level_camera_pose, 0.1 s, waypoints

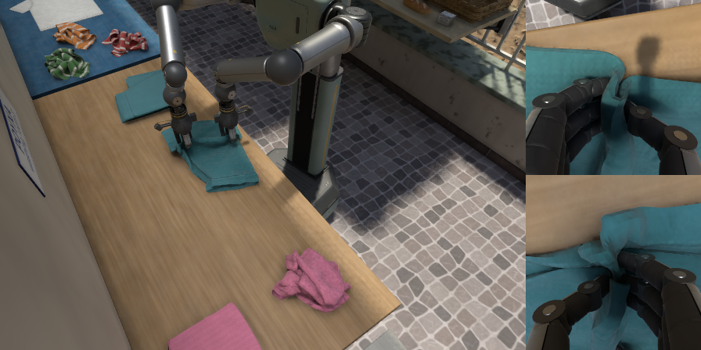R -302 1011 997, 1 100 0, -43 0 90, 5, tips 0 -10 143, 23 12 147, 0 13 145, -23 14 148. L -138 1037 1053, 0 100 -1, 35 -1 -93, 6, tips 0 12 144, 23 -11 147, 0 -12 145, -23 -11 146. Base. Camera 1898, -1 77 64, 100 1 0
R425753499501600500457500590005t500500500i500500500m500500500r500500500 L466759513500600499535499407006t500500500i500500500m500500500r500500500 B500500500

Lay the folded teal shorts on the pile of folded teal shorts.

R424750499501600500456501590000t500513493i500499500m500484492r500497499 L466753514500600500535500406000t500484493m500515492 B501499500
